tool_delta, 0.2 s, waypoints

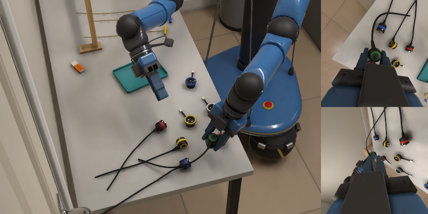R -45 1155 1063, 41 59 -69, -22 80 56, 15. L 99 1242 956, -42 90 -11, -68 -23 70, 37. Camera 1311, -3 75 66, 100 4 0

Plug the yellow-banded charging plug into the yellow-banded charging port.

R500496492 L495463511521506493464
